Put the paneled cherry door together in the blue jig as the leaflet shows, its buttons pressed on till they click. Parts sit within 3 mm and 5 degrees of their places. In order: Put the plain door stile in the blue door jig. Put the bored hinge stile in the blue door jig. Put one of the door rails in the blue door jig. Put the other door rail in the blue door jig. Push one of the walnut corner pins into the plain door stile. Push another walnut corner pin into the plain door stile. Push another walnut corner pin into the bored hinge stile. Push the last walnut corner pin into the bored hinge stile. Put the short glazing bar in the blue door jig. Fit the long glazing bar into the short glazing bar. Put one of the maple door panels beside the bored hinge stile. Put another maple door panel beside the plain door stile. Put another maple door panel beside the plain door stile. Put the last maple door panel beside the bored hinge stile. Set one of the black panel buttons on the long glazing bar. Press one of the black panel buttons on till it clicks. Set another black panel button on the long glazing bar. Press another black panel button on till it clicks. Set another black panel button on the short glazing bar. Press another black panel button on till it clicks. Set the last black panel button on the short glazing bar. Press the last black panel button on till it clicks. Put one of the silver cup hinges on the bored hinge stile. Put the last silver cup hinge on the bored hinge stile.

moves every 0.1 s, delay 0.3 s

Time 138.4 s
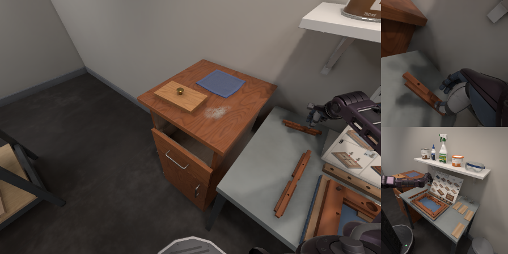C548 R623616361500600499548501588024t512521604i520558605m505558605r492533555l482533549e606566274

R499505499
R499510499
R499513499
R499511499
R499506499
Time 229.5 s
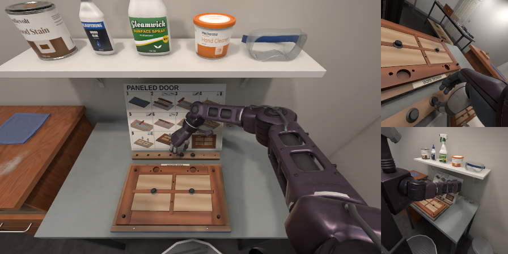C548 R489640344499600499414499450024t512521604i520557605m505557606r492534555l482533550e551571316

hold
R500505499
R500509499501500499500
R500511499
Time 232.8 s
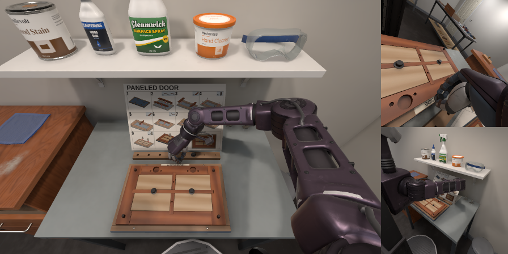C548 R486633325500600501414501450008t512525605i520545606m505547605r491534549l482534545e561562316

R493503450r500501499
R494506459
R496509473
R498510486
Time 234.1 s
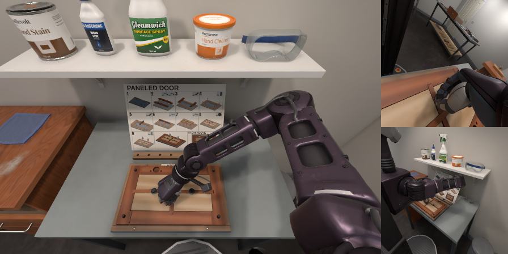C548 R482637294500600500414500450008t513525605i520546605m505546605r492536547l482535543e557560317

R500500500r500500501l501500501
Rm500499500
Rr500499501
hold
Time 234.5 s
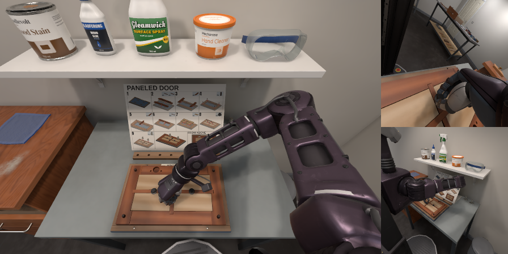C548 R483637294500600500414500450008t513525604i521546606m505547605r492536547l482535543e557560317

R498500499
R497501498
R497503498
R498506498
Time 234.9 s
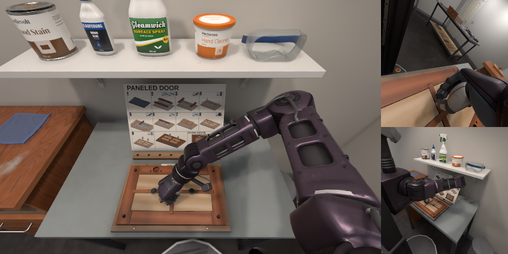C548 R483637294500600500414500450008t513525604i521546606m505547606r492535549l482535544e557560317

R499507499
R499507499
R499505499
hold
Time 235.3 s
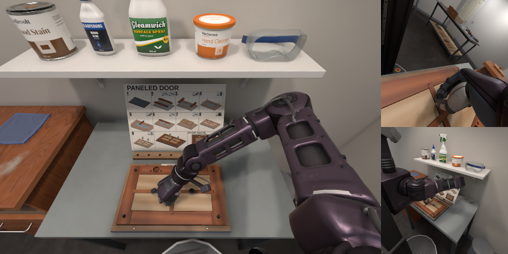C548 R482639293500600500414500450008t513525604i521546606m505547606r492535549l482535544e557561317

hold
Rt501506499i498495498
Rt500502500i499498500m500499500
Rt500499500i500501500m500501500
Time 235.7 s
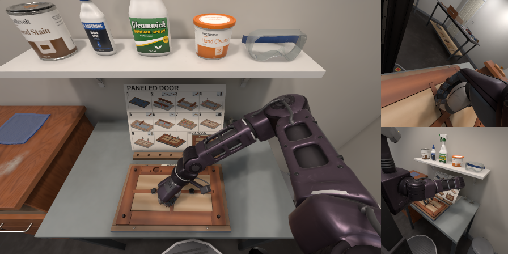C548 R482640293500600500414500450008t513525604i521545606m505547606r492535549l482535544e556562317

Rt500497500i500503500m500504500
Rt500495499i500505499m500506500
Rt500494500i500512499m500511500r500500502l500499502
Rt500499500i500509500m500510500l501498503
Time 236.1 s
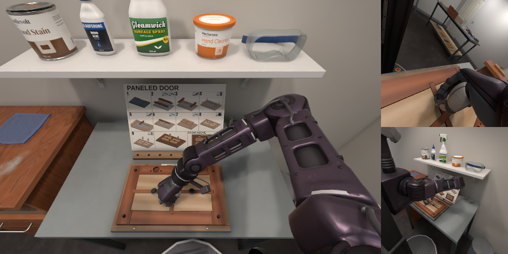C548 R482641293500600500414500450011t512523605i521547606m505548605r492535549l482535544e556562317

Rt500502500m500505500r500499505l500499504
R499498499m501500500
R498493499r500499504l500500502e500494501
R497488498m500499500r500500502e500489502
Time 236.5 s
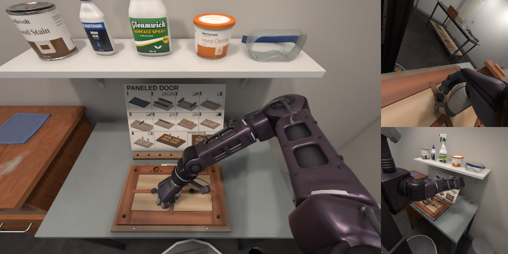C548 R482641293500600500414500450025t512520604i520557605m505558605r492535551l482533547e556562317

R493491495l500500501
R489498492r500500501l500500501
R491505494
R496508496
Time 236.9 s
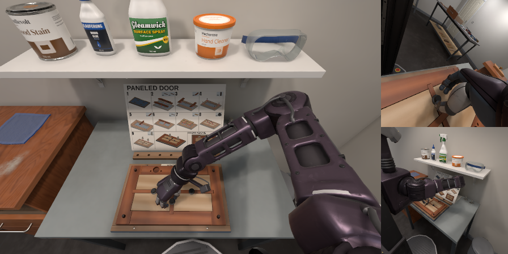C548 R481638293500600500414500450022t512522604i520557606m505557605r492534555l482533549e555560318

R501510498
R502513498t500501500
R502515498500500500500
R502518498
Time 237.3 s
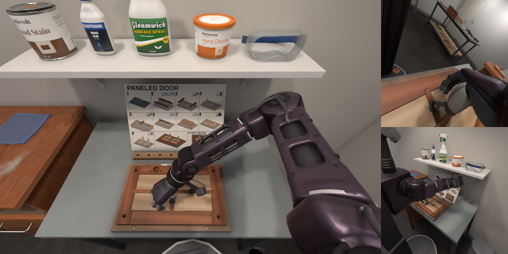C548 R479639292500600500414500450023t512521604i520557606m505557605r492534556l482533550e553561318

R502518498t502501502
Rt503501502
hold
Rt505500503
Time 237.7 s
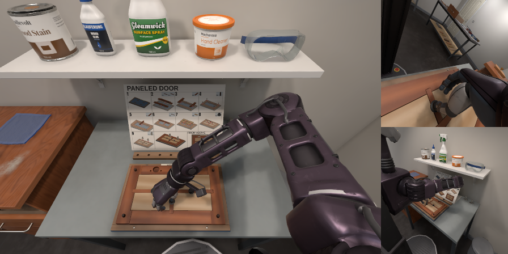C548 R479639292501600502413501450022t510522603i520557606m505557605r492534556l482533550e552562319

hold
R501514499
R502507499t506499502
R502493499t506499501
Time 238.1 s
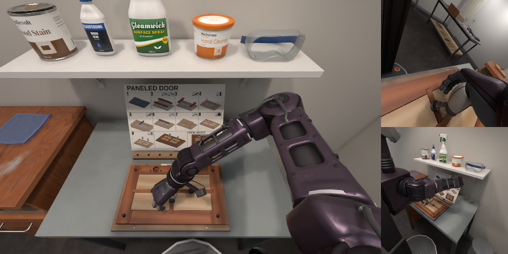C548 R479639292501600502414502450022t510523604i520557606m505557605r492534556l482533550e552562319

R502475499t506498501e508482500
R501456502t502499500e512469500
R503447505t498500499
R505446510t497500499
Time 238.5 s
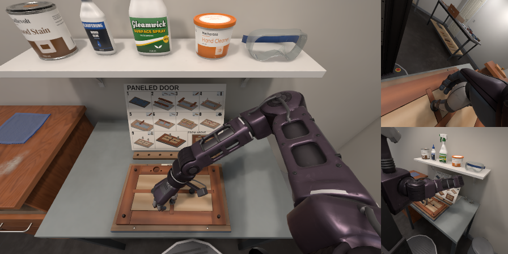C548 R480635291501600501414501450022t516522606i520557606m505557605r492534556l482533550e555558318

R508449517t497500499
R511456525t498499499m500501500
R514465533
R516475535e520494491
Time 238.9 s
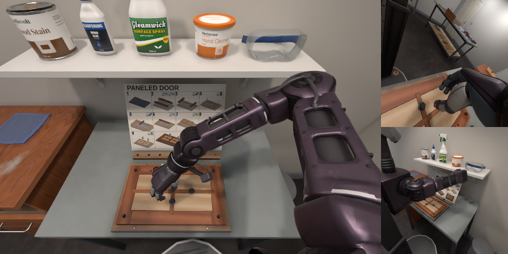C548 R482614295500600500413500450022t513522605i520557606m505557605r492534556l482533550e562545316

R515485533
R511493525
R508498517
R505500511
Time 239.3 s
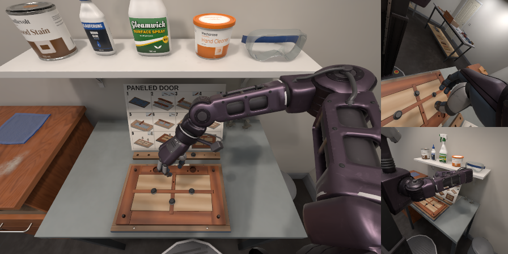C548 R488603308500600500414500450023t512521604i520557606m505558605r492534556l482533550e570542313

hold
hold
hold
hold
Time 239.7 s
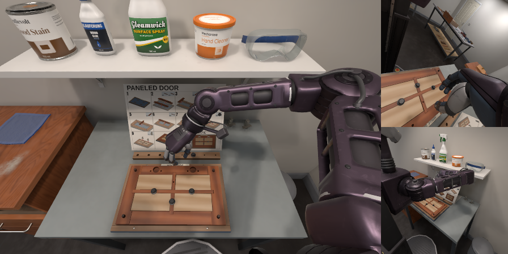C548 R491603314500600500414500450023t512521604i520557606m505558605r492534556l482533550e572544312

hold
hold
hold
R498500498
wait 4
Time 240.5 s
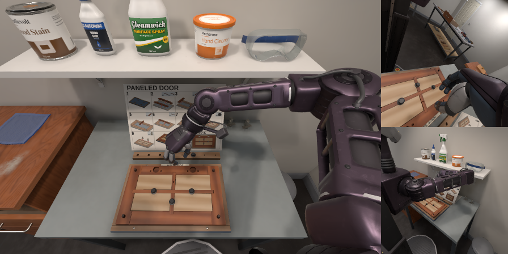C548 R490603313500600500414500450023t512521604i520557606m505558605r492534556l482533550e571544312

R500504499e501502499
R500511499e501509499
R499519499e500520500
R499525500e500525500
R499531500e500528500
R499529499e500528500
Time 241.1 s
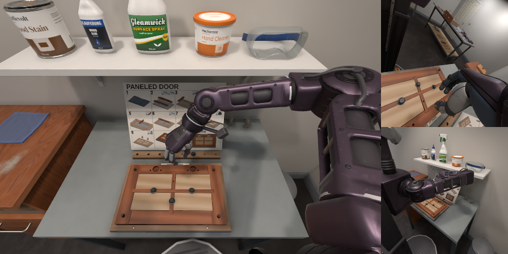C548 R491602313500600500414500450023t512521604i520557606m505558605r492534556l482533550e571542312

R499525499e500526500
R499524499e501524499
R499525499e500524500
R499524499e501524499
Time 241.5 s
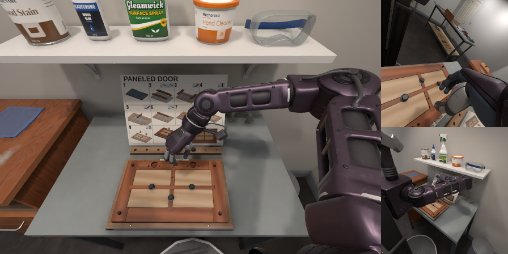C548 R490604313500600500414500450023t512521604i520557606m505558605r492534556l482533550e571545312

R499519499e502522499
R500511499e501515499
Re502507499
R499500499
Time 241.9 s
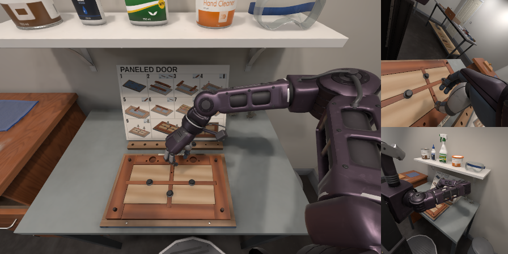C548 R490604314500600500414500450023t512521604i520557606m505558605r492534556l482533550e571545312

hold
hold
hold
R502502507
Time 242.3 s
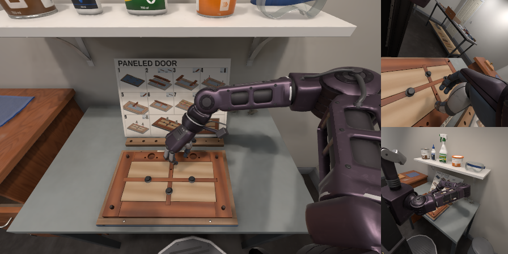C548 R490603314500600500414500450023t512521604i520557606m505558605r492534556l482533550e571543312

R505505516
R510509529
R513512539
R516515547e495514503
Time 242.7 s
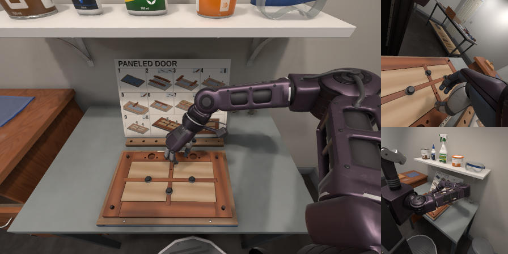C548 R492604317500600500414500450023t512521604i520557606m505558605r492534556l482533550e572544312

R516515547e492511504
R514514541
R511513533
R507511522
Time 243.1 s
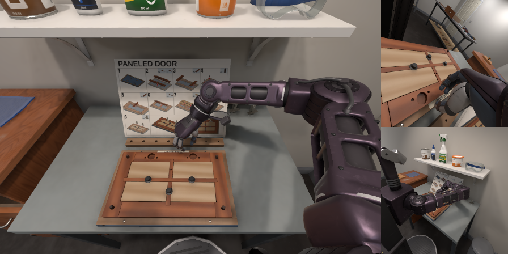C548 R497608331500600500414500450023t512521604i520557606m505558605r492534556l482533550e571549313

R504509512
R501505505
hold
hold
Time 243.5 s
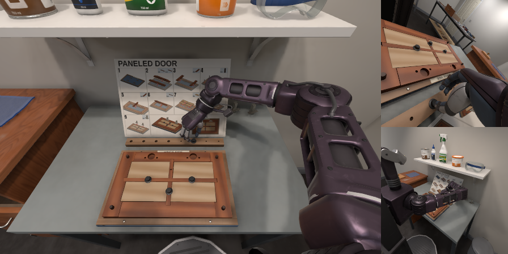C548 R501614343500600500414500450023t512521604i520557606m505558605r492534556l482533550e567554314

hold
R501505499
R502510499
R501513499
R500511499
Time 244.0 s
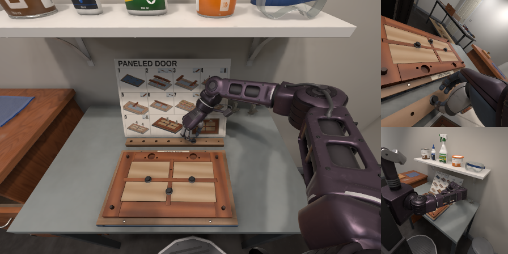C548 R501615344500600500414500450023t512521604i520557606m505558605r492534556l482533550e566554315

hold
hold
hold
Rt500505500i499494500m500495500
